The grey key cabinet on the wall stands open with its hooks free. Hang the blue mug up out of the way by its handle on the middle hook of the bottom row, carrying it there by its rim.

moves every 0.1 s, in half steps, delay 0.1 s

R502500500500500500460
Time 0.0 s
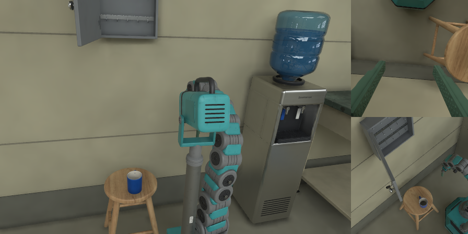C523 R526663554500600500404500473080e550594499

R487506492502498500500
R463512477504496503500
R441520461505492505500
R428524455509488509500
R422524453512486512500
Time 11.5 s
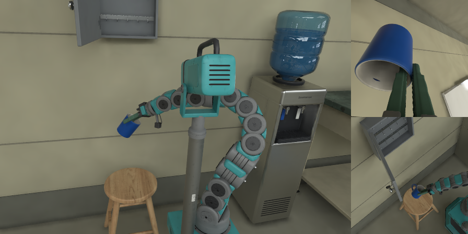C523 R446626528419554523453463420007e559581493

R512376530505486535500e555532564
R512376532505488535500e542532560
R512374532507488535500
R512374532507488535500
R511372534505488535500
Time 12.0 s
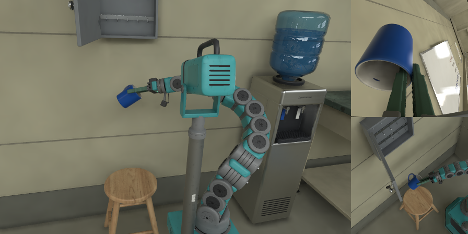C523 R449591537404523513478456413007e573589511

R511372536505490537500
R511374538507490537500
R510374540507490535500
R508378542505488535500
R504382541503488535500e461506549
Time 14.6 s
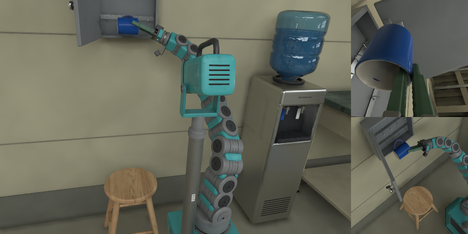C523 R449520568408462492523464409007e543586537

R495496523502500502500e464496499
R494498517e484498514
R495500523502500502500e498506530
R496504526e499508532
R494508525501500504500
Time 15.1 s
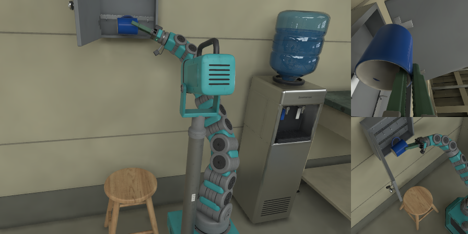C523 R447521575408462491523466409007e537585540

R498510514504500503500
R499512504504500503500
R504512499504500503500
R505512497e507514509
Re502508502
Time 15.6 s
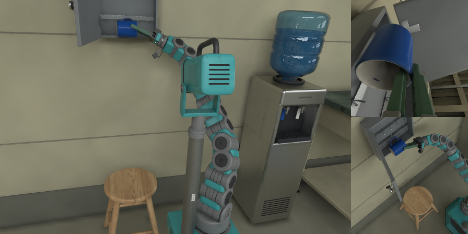C523 R446525578409461490524468408007e538590546

R502500498502500500500
hold
hold
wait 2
R502498498500500502527
hold
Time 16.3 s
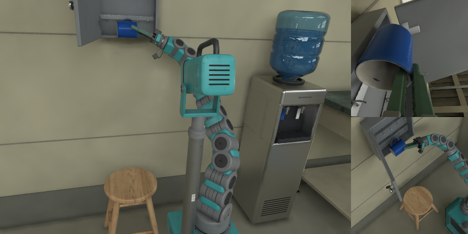C523 R446525578408461490524469408007e538590545

hold
R504498499
hold
hold
hold
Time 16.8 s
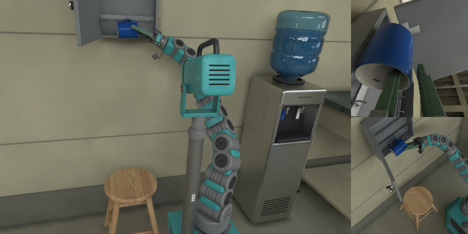C523 R446525578409460490524469408034e539591546

hold
R510502499
R530510502
R550518503
R562524505
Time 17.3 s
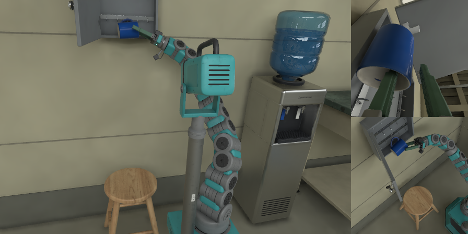C523 R450527578409460490523468408034e546595550

R559526500500502502540
R547526495497506506540
R536526487497508510540
R534522487494510511540
R528520488494510511540
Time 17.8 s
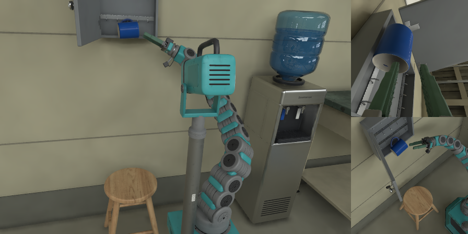C523 R462534578410456496521467408034e560606553

R522514489496508512538
R511506493e506528503
hold
hold
R501500496
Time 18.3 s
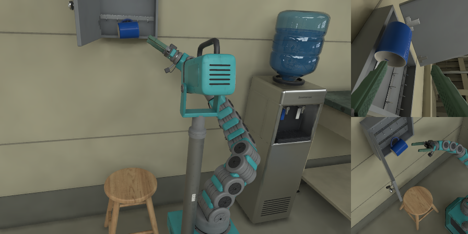C523 R467537576414449502518466408074e565615552

R501500496500500500500
hold
R500498498
hold
hold
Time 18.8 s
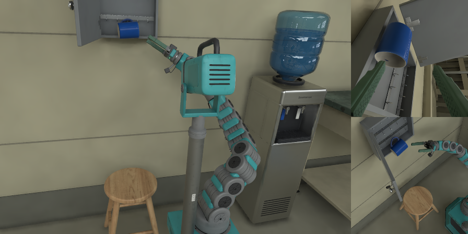C523 R467537576414450502518466408080e565615551

hold
hold
hold
hold
hold
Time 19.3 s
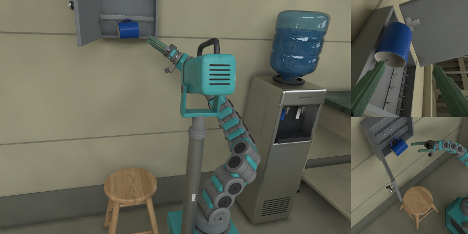C523 R467537576414450502518466408080e565615551

done
